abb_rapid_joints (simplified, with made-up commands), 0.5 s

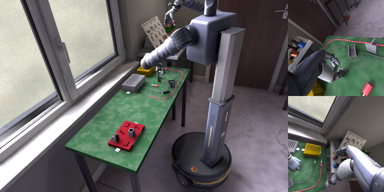R joints 91 42 -65 108 -115 97 -122, 556 -166 500, 0 0 -100, 100 0 0, 96, tips 15 -12 123, 21 106 124, 4 106 125, -13 107 122, -28 104 102. L joints 50 15 -71 62 87 -59 -65, 526 -4 84, 0 0 -100, 10 99 0, 24, tips 15 -27 124, 24 -66 126, 6 -66 125, -10 -40 66, -21 -39 60. Torso joints 847. Base. Camera -670 1060 892, 68 -49 -55, -62 -78 -8
T_ROB_R: MoveAbsJ [90.8,42.4,-65.0,108.0,-115.0,96.7,-121.8], v10, fine, tool0;
T_ROB_R: g_MoveTo 96.0;
T_ROB_R: Set_thumb [14.9,-12.0,123.1];
T_ROB_R: Set_index [21.1,105.6,124.2];
T_ROB_R: Set_middle [3.9,106.3,125.3];
T_ROB_R: Set_ring [-12.5,106.7,121.6];
T_ROB_R: Set_little [-28.2,104.4,102.2];
T_ROB_L: MoveAbsJ [50.5,15.5,-70.5,62.2,86.8,-58.6,-64.8], v10, fine, tool0;
T_ROB_L: g_MoveTo 24.0;
T_ROB_L: Set_thumb [14.7,-27.2,124.5];
T_ROB_L: Set_index [24.0,-66.0,125.7];
T_ROB_L: Set_middle [6.3,-66.4,125.3];
T_ROB_L: Set_ring [-9.9,-40.0,66.3];
T_ROB_L: Set_little [-21.4,-39.1,59.9];
Set_torso [847.4];
Set_base [0.0,0.0,0.0];

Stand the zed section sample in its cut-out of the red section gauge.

T_ROB_L: MoveAbsJ [48.6,13.7,-69.8,57.7,87.2,-56.8,-68.4], v50, fine, tool0;
T_ROB_L: g_MoveTo 8.4;
T_ROB_L: Set_thumb [14.8,-35.7,124.5];
T_ROB_L: Set_index [24.1,-56.2,125.8];
T_ROB_L: Set_middle [6.3,-58.3,125.4];
T_ROB_L: Set_ring [-10.0,-40.1,66.5];
T_ROB_L: Set_little [-21.1,-39.1,60.0];
